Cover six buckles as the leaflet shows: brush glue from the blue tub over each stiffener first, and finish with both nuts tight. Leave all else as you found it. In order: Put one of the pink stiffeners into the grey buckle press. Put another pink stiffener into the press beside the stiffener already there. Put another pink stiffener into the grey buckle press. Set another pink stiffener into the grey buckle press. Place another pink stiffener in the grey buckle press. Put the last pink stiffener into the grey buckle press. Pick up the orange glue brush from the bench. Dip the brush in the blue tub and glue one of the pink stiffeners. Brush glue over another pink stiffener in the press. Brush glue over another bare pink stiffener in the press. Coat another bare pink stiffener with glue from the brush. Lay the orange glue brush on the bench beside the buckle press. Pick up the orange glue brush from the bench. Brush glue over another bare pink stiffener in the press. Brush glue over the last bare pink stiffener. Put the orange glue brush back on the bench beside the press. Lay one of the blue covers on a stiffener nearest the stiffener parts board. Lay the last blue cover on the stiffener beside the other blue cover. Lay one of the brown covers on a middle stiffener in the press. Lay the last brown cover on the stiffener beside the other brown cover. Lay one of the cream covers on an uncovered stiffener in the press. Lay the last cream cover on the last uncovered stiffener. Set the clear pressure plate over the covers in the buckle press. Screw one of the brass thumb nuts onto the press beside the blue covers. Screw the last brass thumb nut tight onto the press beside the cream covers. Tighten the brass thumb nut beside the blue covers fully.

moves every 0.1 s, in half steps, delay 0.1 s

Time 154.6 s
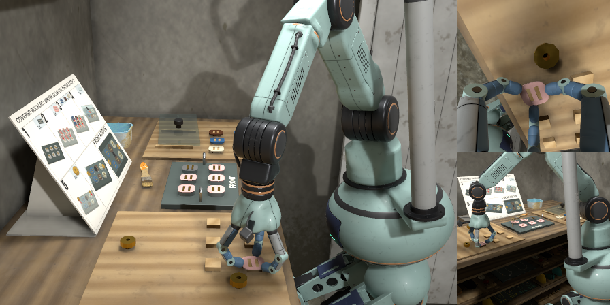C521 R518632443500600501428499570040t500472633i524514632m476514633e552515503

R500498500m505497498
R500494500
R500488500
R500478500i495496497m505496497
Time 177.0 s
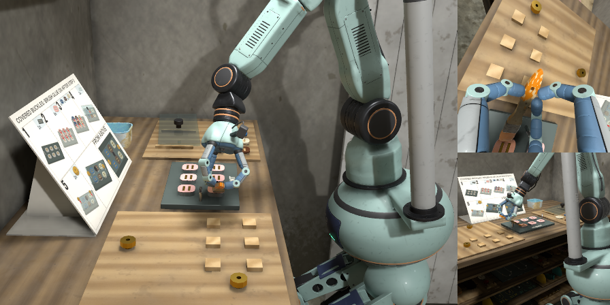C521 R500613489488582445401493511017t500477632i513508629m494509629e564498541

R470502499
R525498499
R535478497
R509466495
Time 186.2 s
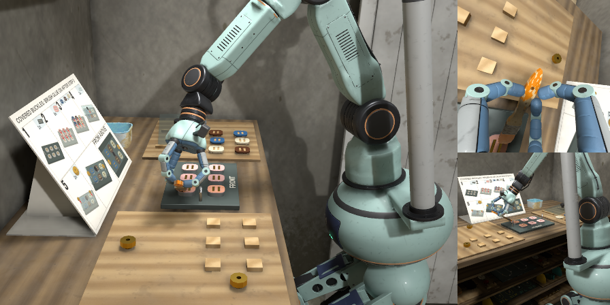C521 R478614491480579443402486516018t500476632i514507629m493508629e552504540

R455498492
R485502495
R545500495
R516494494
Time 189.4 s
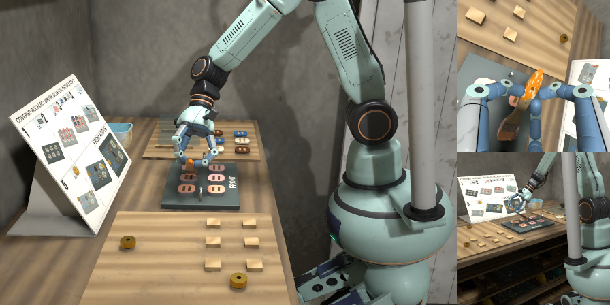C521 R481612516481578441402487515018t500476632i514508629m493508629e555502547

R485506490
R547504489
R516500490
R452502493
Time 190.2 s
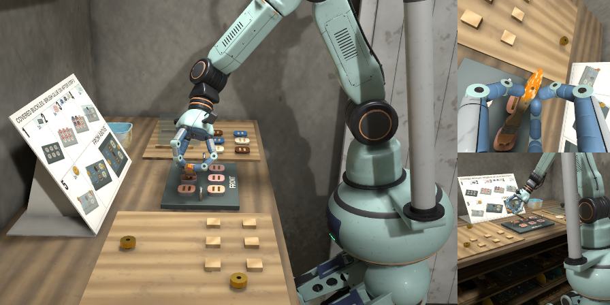C521 R481613513481578441402487515018t500476632i514508630m493508629e554502546

R484504492
R546502493
R517496493
R454498494
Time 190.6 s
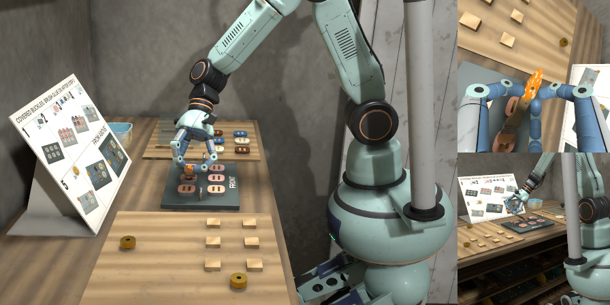C521 R481613511481578441402487515018t500476632i514508630m493508629e555502546

R483504494
R546502493
R517496493
R455498492
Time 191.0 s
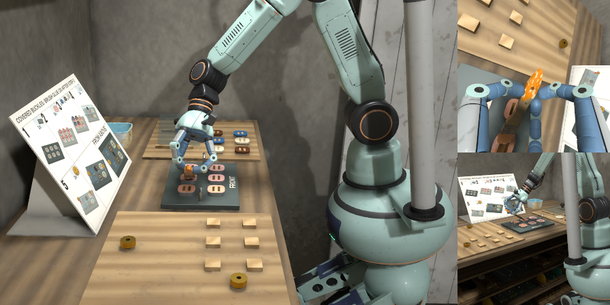C521 R481613510481578441402487515018t500476632i514508630m493508629e555502545

R482504491t500515492i496490493
R544502492
R517496493
R454498494
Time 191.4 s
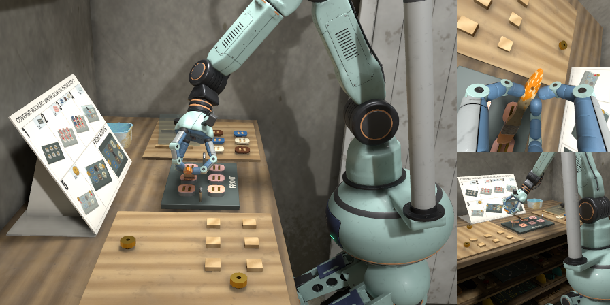C521 R481613508481578441402487514018t500476632i514508629m493508629e555502545

R485502495
R545500495
R516494494
R456496494
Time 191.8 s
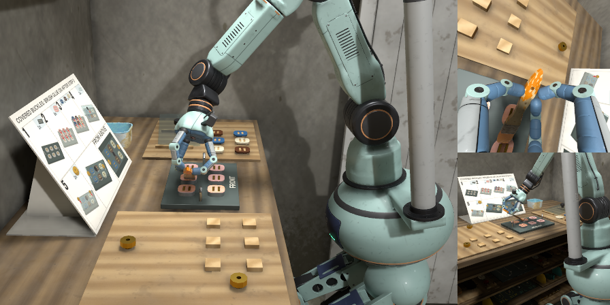C521 R481613507481578441402487515018t500476632i514508629m493508629e555502544

R487502496
R547500498
R530494499
R474494499
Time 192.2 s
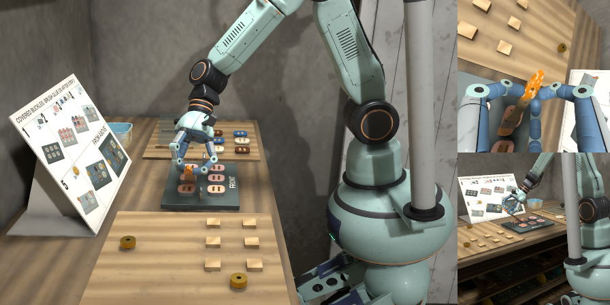C521 R482612506481578441402487515018t500476632i513508629m492508630e555502544

R466484497
R493470497
R508472497
hold
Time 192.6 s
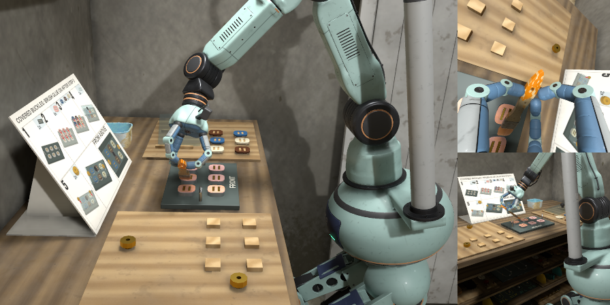C521 R477608505481578441402487514018t500476632i513508629m492508630e555502544

hold
hold
R494506517504500500500
R485514531507498499500
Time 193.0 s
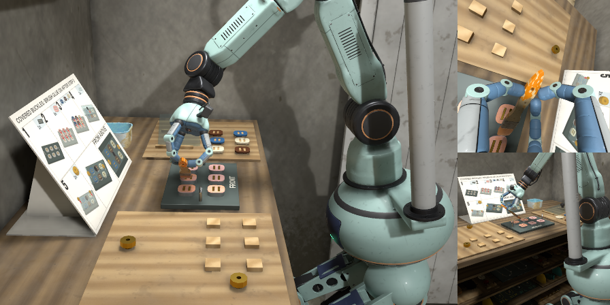C521 R477608506481578441402487514018t500476632i513508629m492508630e556502544

R479526521505498498500
R486532502
R528522493
R563508493
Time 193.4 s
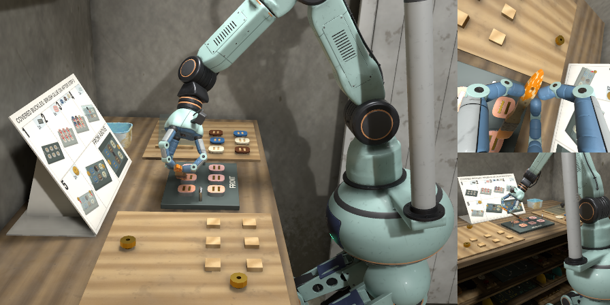C521 R475613509482581443402488513018t500476632i513508629m492508629e551504545

R515498492
R455498492
R486502493
R545500495
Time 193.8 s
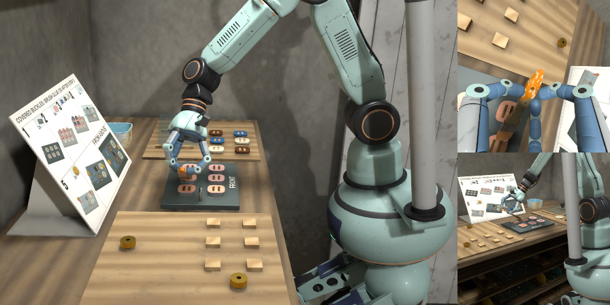C521 R476613507482581444402487513018t500476632i513508629m492508629e552504544

R515494496
R453496495
R485500495
R546498496
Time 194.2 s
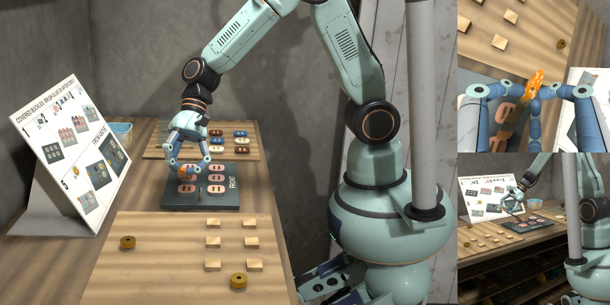C521 R476613506482581444402488513018t500476632i513508629m492508630e553504544

R530496499
R474496499i497490494m502485492
R466484497
R495468497
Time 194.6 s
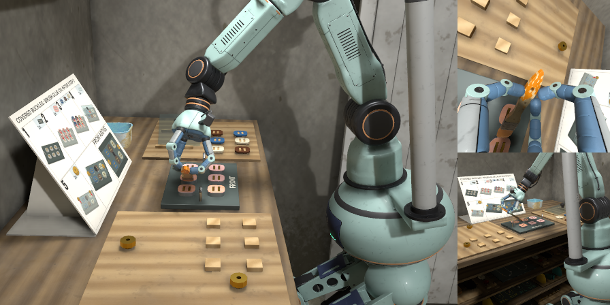C521 R478612506482581443402487513018t500476632i513508629m492508630e555502544

R510472498
hold
hold
hold
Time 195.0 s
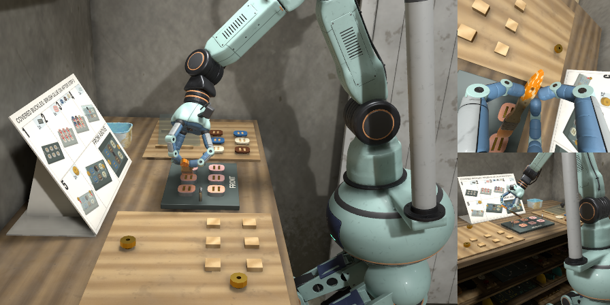C521 R478608505482580443402487513018t500476632i513508629m492508630e557501544

R490506535497500501500
R478514565496498500500
R473524547
R483532512
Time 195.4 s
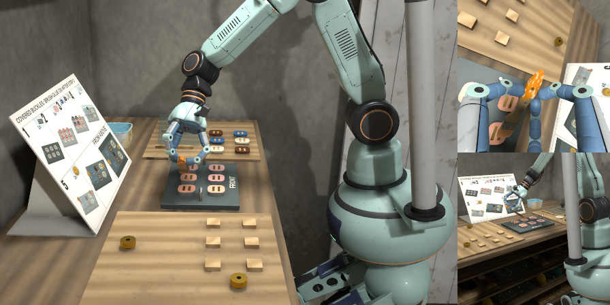C521 R475610514482579442402488513018t500476632i513508629m492508630e554503546

R532522493
R566508492
R517500493
R452500493
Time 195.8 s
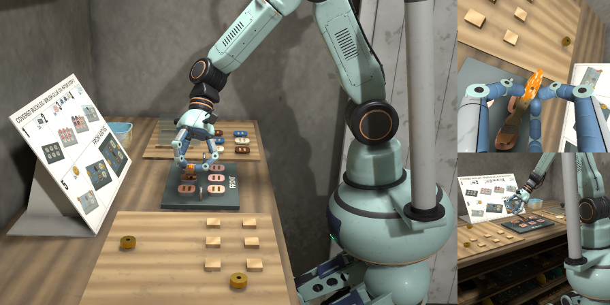C521 R482613513482579442402487513018t500476632i514508629m492508629e554502546

R484504492
R546502493
R516496494
R454498494
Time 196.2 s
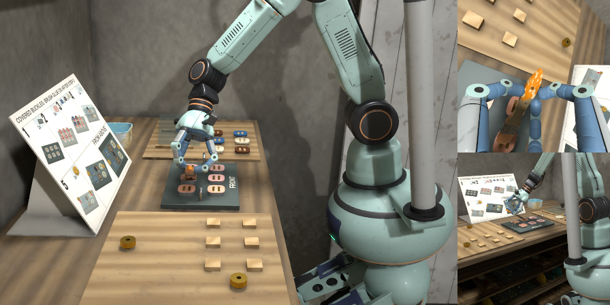C521 R482613511482579442402487513018t500476632i514508629m492508629e554503545

R484504492
R546502493
R517496493
R451494492
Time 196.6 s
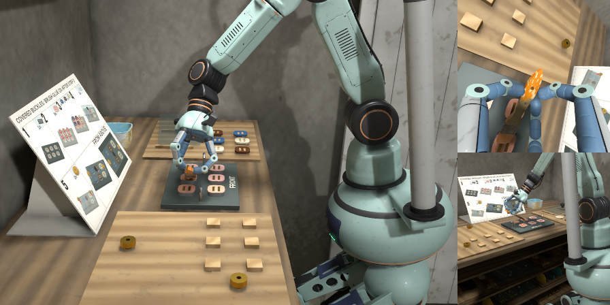C521 R482613510482579442402487513018t500476632i514508629m492508629e554503545

R454482494
R500464496
R520466496
hold
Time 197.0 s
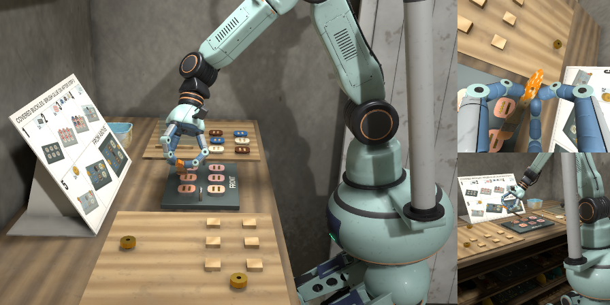C521 R476608508482579442402488513018t500476632i513508629m492508629e553503545

hold
R499502502
R507498503
R531494515496500498500
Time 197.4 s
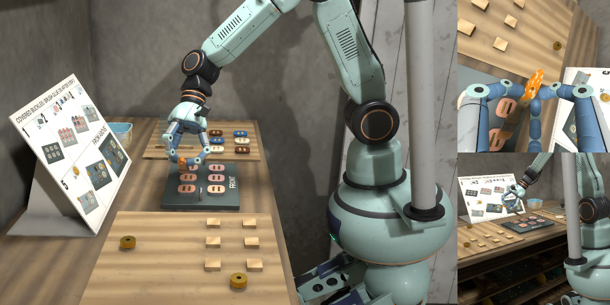C521 R477608508483579442402488513018t500476632i513508629m492508629e555502545

R554492526495500496500
R569496531
R572502530
R572512530
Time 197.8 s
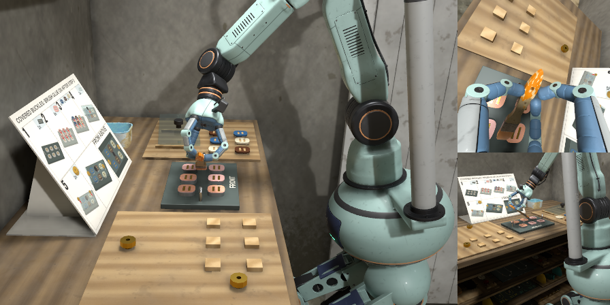C521 R489607514484578440401490513018t500476632i513508629m492508629e562499546

R567518528
R540522515
R508524502
R466518497
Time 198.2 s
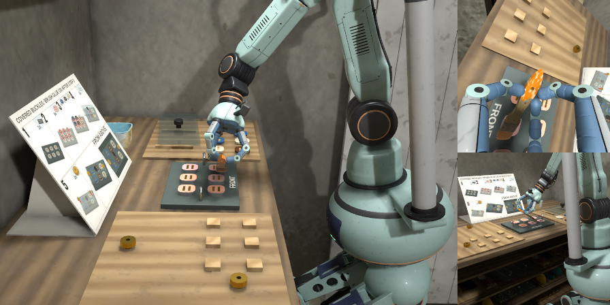C521 R500611518484578440401490513018t500476632i513508629m492508629e569497546

R448506497
R499502497
R550502497
R512500494
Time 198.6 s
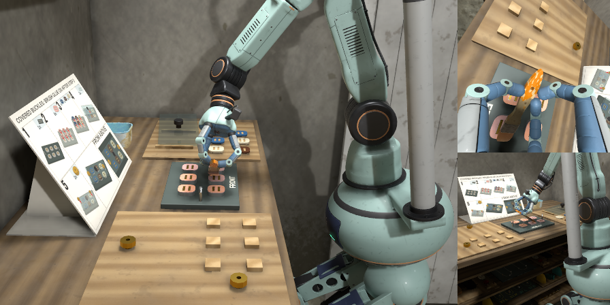C521 R497613518485579440401490513018t500476632i514508629m492508629e564498546

R452500493
R486504493
R547504494
R515502492
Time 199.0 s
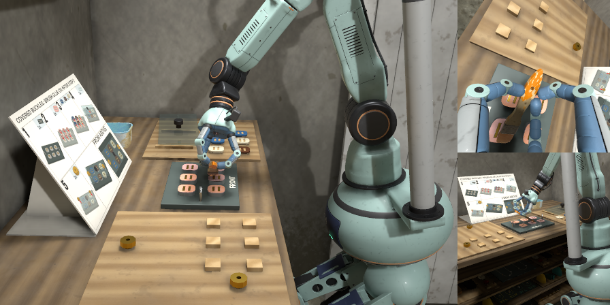C521 R497613516485579440401490513018t500476632i514508629m492508629e563498546

R453502491
R485504490
R548504492
R518500491
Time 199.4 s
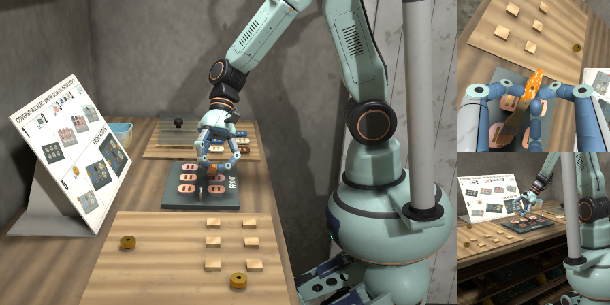C521 R497614514485579440401490513018t500476632i514507629m493508629e563499546

R453500491
R484502492
R547500494
R516498494
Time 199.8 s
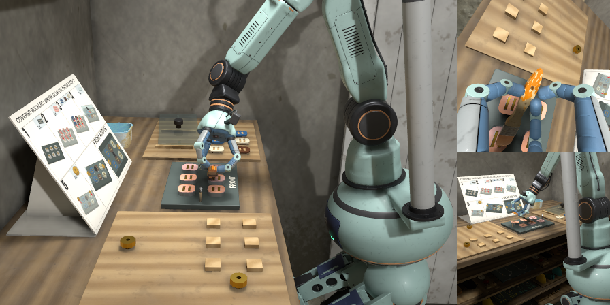C521 R497614513485579440401490513018t500476632i514507629m493508629e563499546

R454500494
R484504492
R546500493
R517496493
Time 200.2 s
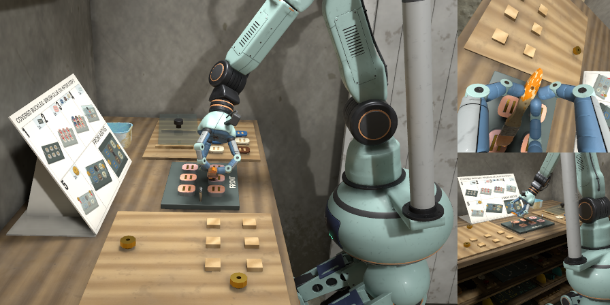C521 R497614511485579440401490513018t500476632i514507629m493508629e563499545

R457500493
R486504493
R546500493
R517496493
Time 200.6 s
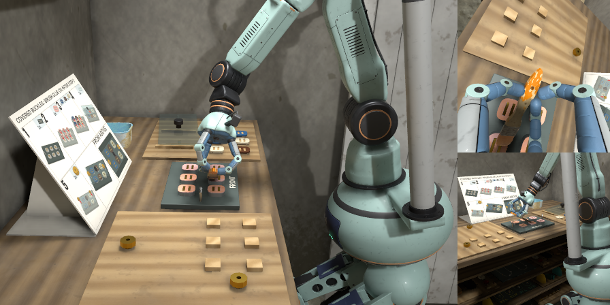C521 R497614510485579440401490513018t500476632i514507629m493508629e563499545

R455500492
R484504492
R546500493
R516496494
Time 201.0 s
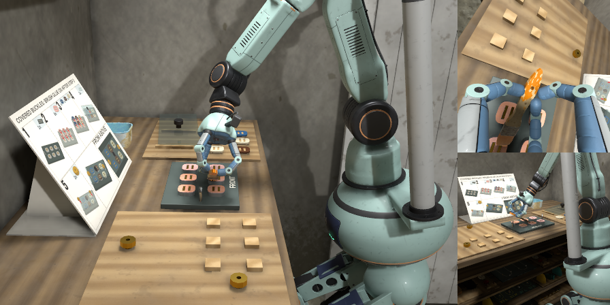C521 R497614508485579440401490513018t500476632i514507629m493508629e563498545

R454496494
R485500495
R545500495
R517496497
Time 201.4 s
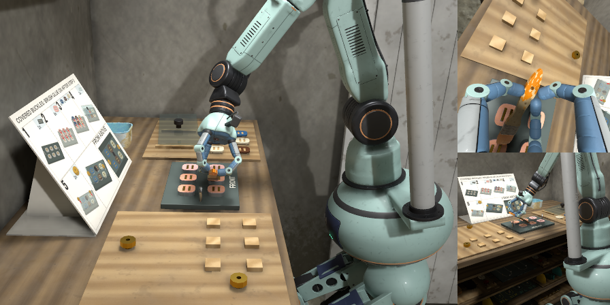C521 R497613507485579440401490513018t500476632i514507629m493508629e564498544

R453496497
R470500499
R525496499
R535478497
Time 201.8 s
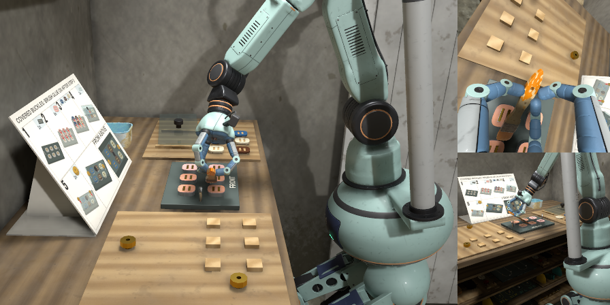C521 R495613506485579440401490513018t500476632i513508629m492508629e563499544

R509468495
R495478497
R496492500i498490495m502485493
hold
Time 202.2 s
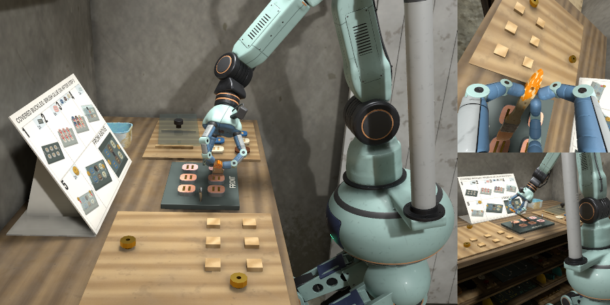C521 R498608505484579440401490513018t500476632i513508629m492508629e569496544

hold
R503494539498500499500
R504490580496500500500
R505496596
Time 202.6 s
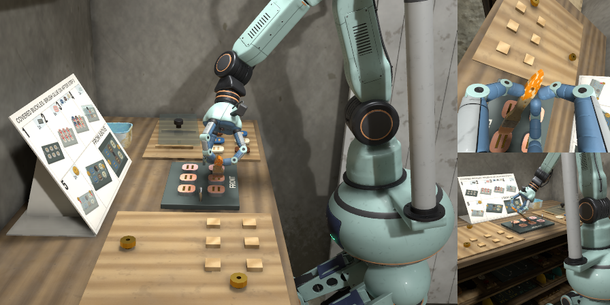C521 R498607511484578439401490513018t500476632i514508629m492508630e570496545

R507504592
R507512592
R506518585
R503522550503500499500
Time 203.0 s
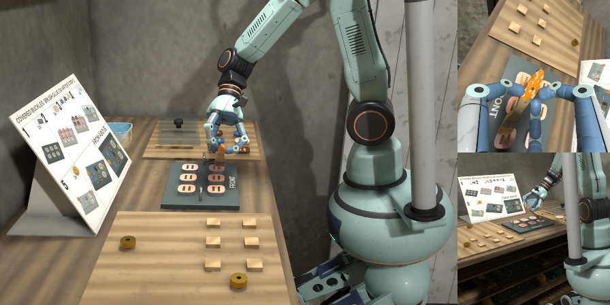C521 R500608531484577438401490513018t500476632i514508629m492508630e567497548

R496524513
R468516498
R450506498
R496502498
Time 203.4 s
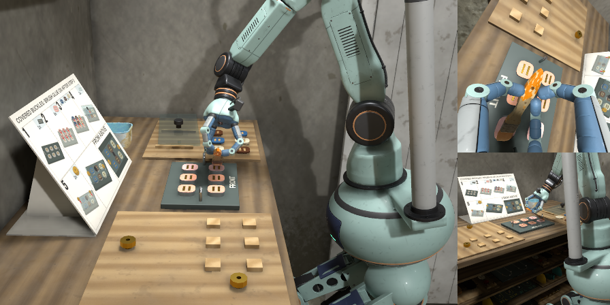C521 R495612535485578439401491513018t500476632i514507630m493508629e562499551

R550502497
R512500494
R452502493
R486506493
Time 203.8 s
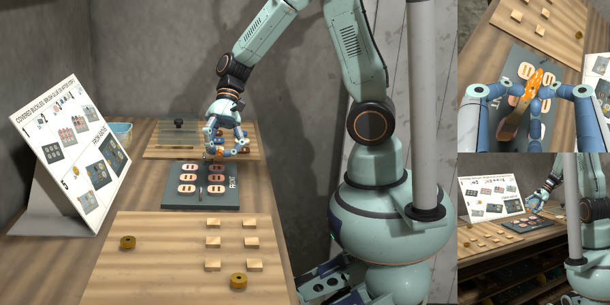C521 R496612534484578439401490513018t500476632i514507630m493508629e563499550

R547504494
R517500493
R453502491
R485506490
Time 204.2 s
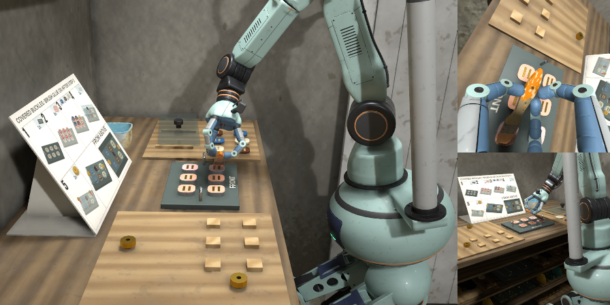C521 R497613533484578439401490513018t500476632i514507630m492508630e562499550

R546504491
R515498492t500516492i491498494m505483489
R453498491t500514494i489502496m513480483
R484502492t500513495i492505500m517480480
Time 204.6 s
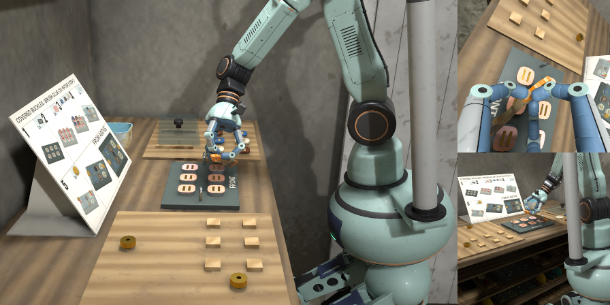C521 R497613531484578439401490513013t500482629i509500623m485508634e562499550

R548502492t500511496i496500500m519482479
R517498493
R454498494
R485502495t500509496m520482477
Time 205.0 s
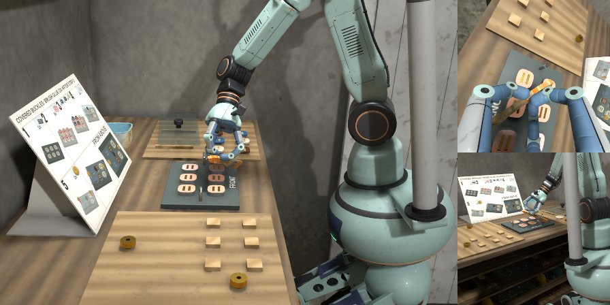C521 R497613529484578439401490513009t500484630i503502623m484509635e563499549

R547502494
R517498493499502502500
R454498494t500508497m520482476
R484502492
